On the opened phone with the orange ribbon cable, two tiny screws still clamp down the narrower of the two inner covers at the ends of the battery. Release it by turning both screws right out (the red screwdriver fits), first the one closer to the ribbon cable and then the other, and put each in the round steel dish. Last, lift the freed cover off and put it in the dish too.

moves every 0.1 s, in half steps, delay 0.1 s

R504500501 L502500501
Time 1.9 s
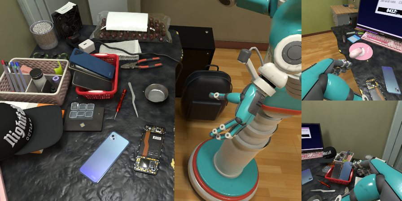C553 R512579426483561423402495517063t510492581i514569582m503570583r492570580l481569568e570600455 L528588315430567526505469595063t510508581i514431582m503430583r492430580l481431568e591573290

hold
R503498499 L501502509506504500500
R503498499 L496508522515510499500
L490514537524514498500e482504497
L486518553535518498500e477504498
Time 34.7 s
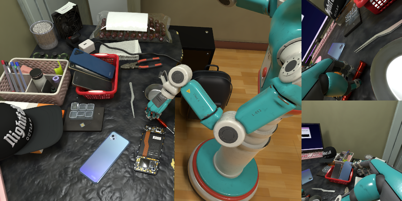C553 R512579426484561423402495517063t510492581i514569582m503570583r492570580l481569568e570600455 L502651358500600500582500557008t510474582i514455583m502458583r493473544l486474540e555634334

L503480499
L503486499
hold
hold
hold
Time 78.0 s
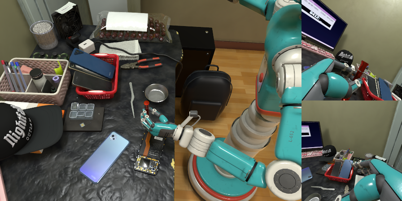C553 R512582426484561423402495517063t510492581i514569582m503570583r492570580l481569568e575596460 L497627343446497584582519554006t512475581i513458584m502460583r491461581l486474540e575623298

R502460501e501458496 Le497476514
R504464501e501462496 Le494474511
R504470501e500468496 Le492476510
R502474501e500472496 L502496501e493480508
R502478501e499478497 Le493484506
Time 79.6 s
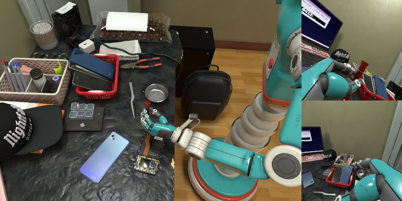C553 R512570426484561423402495517063t510492581i514569582m503570583r492570580l481569568e576584460 L498628343458496591588525541006t512475581i513458584m502460583r491461581l486474540e570611300

L506508500497534507500
L503510499499532502500
L501510498500524500500
L501508498500516500500
hold
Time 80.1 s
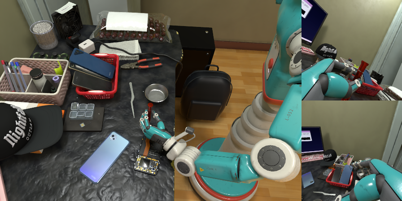C553 R512570426484561423402495517063t510492581i514569582m503570583r492570580l481569568e576584460 L498631343482496598594528519006t512475581i513458584m502460583r491461581l486474540e563609302

hold
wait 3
L503498503
hold
hold
hold
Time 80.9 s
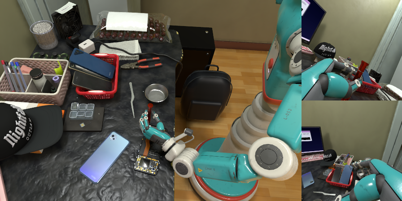C553 R512570426484561423402495517063t510492581i514569582m503570583r492570580l481569568e576584460 L498631343482496598594528518006t512475581i513458584m502460583r491461581l486474540e563610302

L502502501500502500500
L502504501
L504506501
L504506501
L502504501
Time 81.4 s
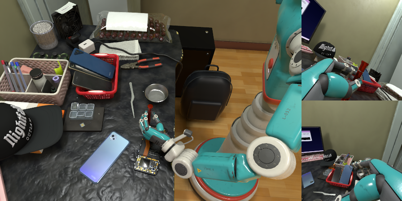C553 R512570426484561423402495517063t510492581i514569582m503570583r492570580l481569568e576584460 L498632343483496598594528517006t512475581i513458584m502460583r491461581l486474540e562610303

hold
hold
hold
L504494501
L504488501498500499500
L503492499
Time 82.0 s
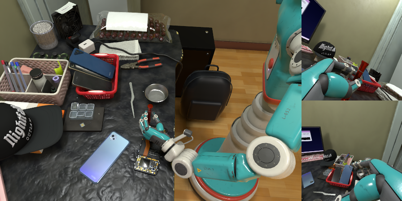C553 R512570426484561423402495517063t510492581i514569582m503570583r492570580l481569568e576584460 L498631343483497599595528517006t512475581i513458584m502460583r491461581l486474540e563610302

L503498497
L504504500
L504506500
hold
hold
